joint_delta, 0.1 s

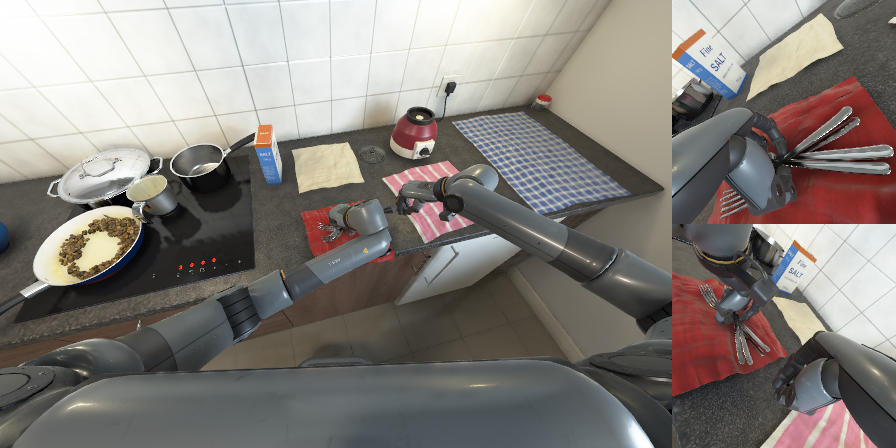R joints 18 67 -35 114 69 -43 -7, 546 -226 972, 6 6 -100, 70 71 8, 0, tips 16 43 123, 24 53 125, 6 52 125, -13 51 121. L joints 31 1 -57 78 -11 -95 95, 536 -44 902, 0 0 -100, -83 -55 0, 3, tips 18 -33 107, 25 -60 108, 6 -44 71, -13 -40 63. Torso joints 777. Base. Head -2 55. Camera 122 -3 1521, 57 -2 -82, -3 -100 0

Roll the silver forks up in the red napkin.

R500500500500500500500501t500501499i500497499m500498499r500500500 L500500500500500500500497t500498500i500503499m500500497r500500497 B500500500
